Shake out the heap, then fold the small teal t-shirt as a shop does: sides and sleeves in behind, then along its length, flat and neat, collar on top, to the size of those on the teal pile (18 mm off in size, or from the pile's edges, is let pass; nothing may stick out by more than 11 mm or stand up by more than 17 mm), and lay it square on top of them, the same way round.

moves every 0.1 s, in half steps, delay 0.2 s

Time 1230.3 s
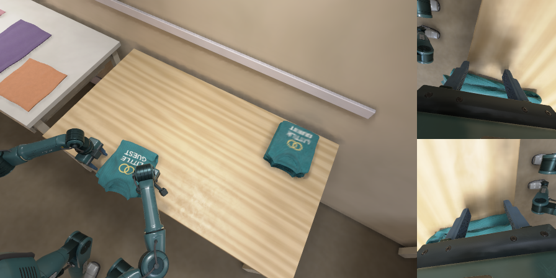C562 R449759323492600503462500408066e469713249 L387759353508600496538500592066e313714331

R487500506 L510502495
R487498506 L511500493
R490498505 L510498495
R494498504 L508496496
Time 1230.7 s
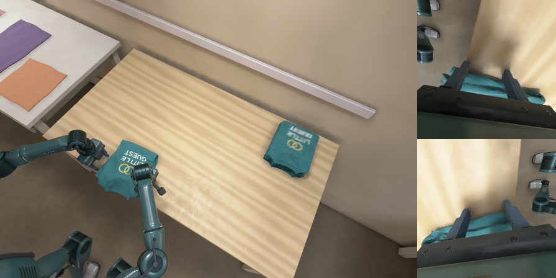C562 R446759324492600504462500408066e468713250 L389759352508600496538500592066e315714330

R494498504 L505498498
R492496504 L505498498
R492496504 L505496498
R492496504 L505496498
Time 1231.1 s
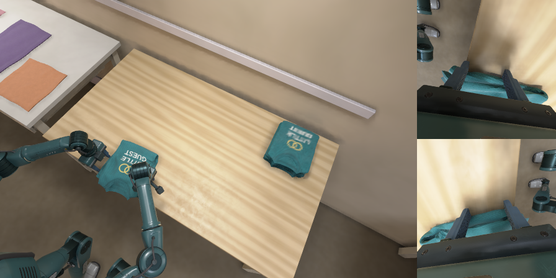C562 R445759325492600504462500408066e467712251 L391759351508600496538500592066e316714330

R492498504 L506496496
R494498504 L506496496
R494496504 L505496498
R495496502 L505496498
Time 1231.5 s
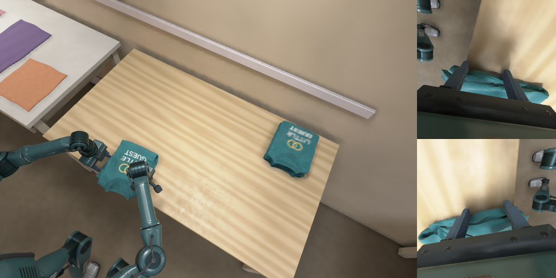C562 R443758326492600504462500408066e466712252 L392758351508600496538500592066e317713330

R493496502 L505496498
R492496504 L505496498
L504498499
hold
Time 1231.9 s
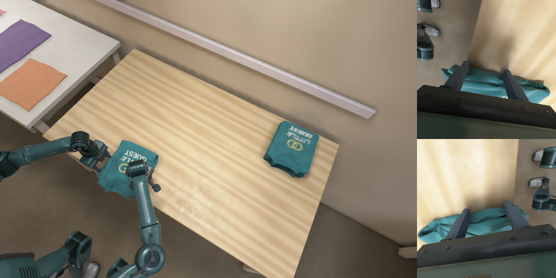C562 R442757327492600504462500408066e465712253 L393757350508600496538500592066e318713330

L500500500
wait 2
R500496500 L500496500
R500492500 L500492500
R500490500 L500490500
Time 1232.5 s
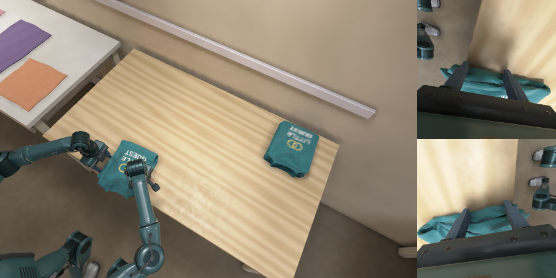C562 R442757327492600504462500408066e465712253 L394757350508600496538500592066e318713330

R500490500 L500490500
R500490500 L500492500
R500488500 L500490500
R503482499 L497482501
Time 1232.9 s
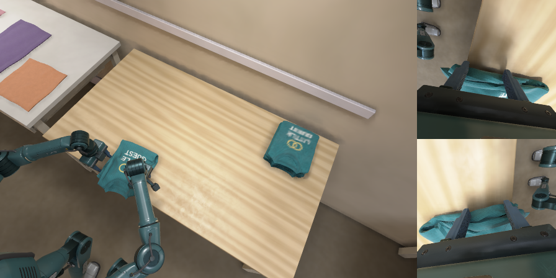C562 R442755327492600504462500408066e465711254 L394755350508600497538500592066e318712331

R505474498 L495474502
R506470496 L492470504
R505466498500500500494 L497464503501500498494
R496446505508504503500 L508446501503504492500
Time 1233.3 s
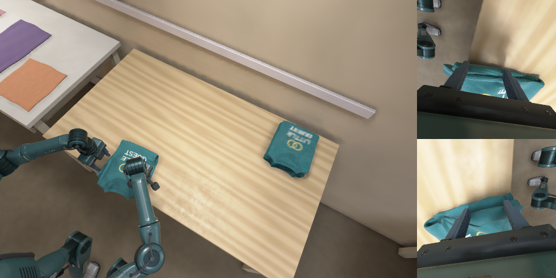C562 R442752327492600504462500408066e466709254 L393751350508600496538500592066e318710331

R488424511515506505500 L520424498507508486500
R483410513520506505500 L525410496509508482500
R480410514521506505500 L525410496509508480500
R481410517521506505500 L526412499507510479500
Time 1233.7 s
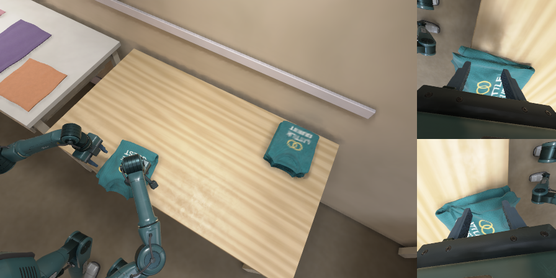C562 R441738328490599511459506409060e468703253 L395737351515599500541494591060e317704332

R485418514517506506500 L524418498507510481500
R488448509511504504500 L516448497504506489500
R495482502
hold
